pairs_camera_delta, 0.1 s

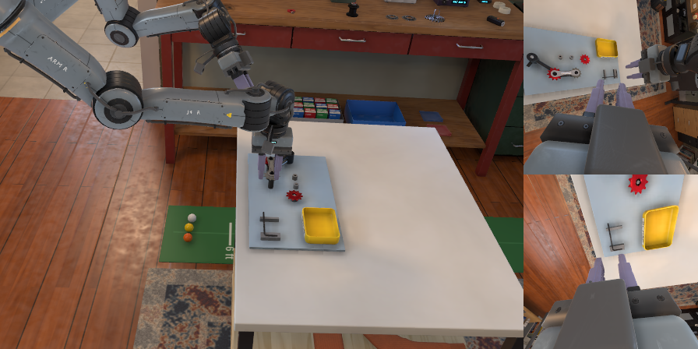R 17 -4 1359, -7 80 59, 100 4 7, 29. L -26 -198 1419, 46 89 5, -23 18 -96, 26. Base. Camera 984, 7 -81 -59

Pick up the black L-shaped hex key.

R: position x=-1 y=+8 z=+6 | L: position x=-1 y=+9 z=+6 rotation rx=+0.1 ry=+0.0 rz=+0.0 | base forward=+0 left=+0 turn_left=+0.0
